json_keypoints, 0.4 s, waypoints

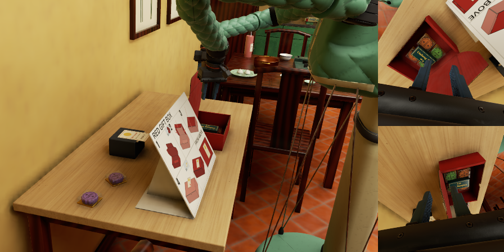R 623 -236 230, -1 38 -93, -100 0 1, 36. L 545 60 233, 10 -11 -99, 84 54 3, 36. Base. Camera 340 1454 696, 18 -90 -39, -97 -22 6
{"right": {"points": [623.8, -281.4, 341.3, 651.1, -236.1, 229.9, 595.1, -236.1, 230.3]}, "left": {"points": [532.9, 72.9, 351.6, 568.4, 75.1, 233.6, 521.1, 44.8, 232.2]}, "base": [0.0, 0.0, 0.000]}

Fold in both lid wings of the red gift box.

{"right": {"points": [623.4, -281.7, 341.1, 650.9, -236.3, 229.9, 594.9, -236.3, 230.1]}, "left": {"points": [600.6, 110.2, 384.7, 631.0, 100.7, 265.7, 575.3, 93.4, 265.3]}}
